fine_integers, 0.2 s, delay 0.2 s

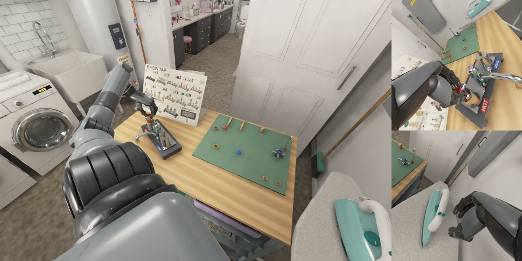R 527 -238 1109, 0 0 -100, 98 18 0, 34, tips 17 21 123, 26 72 125, 6 72 125, -15 72 121. L 277 728 1023, 4 0 -100, -81 59 -4, 14, tips 16 -30 123, 25 -60 125, 6 -62 125, -14 -43 56. Base. Head 54 45. Camera 98 66 1546, 42 57 -71, 81 -59 0
52652,-23766,110872,20105,24113,-46,3409,1662,2148,12341,2581,7210,12476,560,7204,12454,-1486,7244,12102,27695,72800,102320,-14063,27699,-337,1428,1643,-3046,12346,2470,-6037,12489,560,-6210,12469,-1355,-4275,5644,0,0,0,9382,7868

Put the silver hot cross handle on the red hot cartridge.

52660,-23772,110872,20106,24114,-44,3453,1672,2123,12373,2593,7255,12482,560,7219,12410,-1505,7246,12099,27709,72808,102332,-14062,27695,-337,2099,1640,-2624,12356,2479,-6437,12505,560,-6663,12488,-1349,-4205,5647,1,2,0,9400,7865
